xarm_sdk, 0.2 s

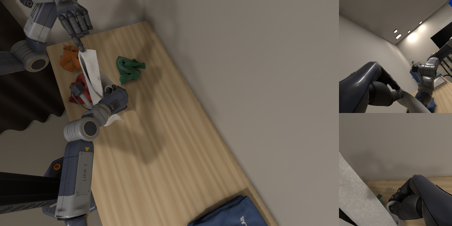R 554 75 374, 6 80 -59, 100 -8 -1, 0, tips 15 37 126, 22 50 126, 3 52 126, -12 47 121, -28 49 109. L 513 130 547, 2 -77 -64, -1 64 -77, 0, tips 17 -39 126, 16 -54 126, 7 -45 63, -10 -43 56, -22 -42 51. Base. Camera 536 -308 950, 27 32 -91, 88 -46 10
right.set_servo_cartesian([554.4, 74.6, 373.9, -179.1, -53.7, 84.9])
right.set_gripper_position(0)
right.move_thumb(14.9, 36.9, 125.8)
right.move_index(21.9, 50.5, 125.7)
right.move_middle(3.3, 51.8, 126.0)
right.move_ring(-12.5, 47.2, 121.4)
right.move_little(-28.0, 49.5, 108.7)
left.set_servo_cartesian([513.5, 130.1, 546.8, -130.0, 0.2, -178.8])
left.set_gripper_position(0)
left.move_thumb(16.8, -39.0, 125.6)
left.move_index(16.2, -54.0, 126.3)
left.move_middle(6.5, -45.1, 62.6)
left.move_ring(-10.0, -42.5, 56.0)
left.move_little(-21.8, -41.6, 51.1)
base.move(0.0, 0.0, 0.0)

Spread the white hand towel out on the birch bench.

right.set_servo_cartesian([541.3, 64.7, 368.5, -184.3, -47.0, 89.5])
right.move_thumb(15.7, 54.2, 120.1)
right.move_index(20.6, 42.6, 122.7)
right.move_middle(4.4, 47.6, 123.5)
right.move_ring(-12.5, 47.3, 121.3)
right.move_little(-27.9, 49.4, 108.7)
left.set_servo_cartesian([513.1, 130.2, 546.6, -130.1, 0.2, -178.8])
left.move_thumb(16.2, -54.8, 120.1)
left.move_index(18.7, -38.2, 120.6)
base.move(0.0, 0.2, 0.0)
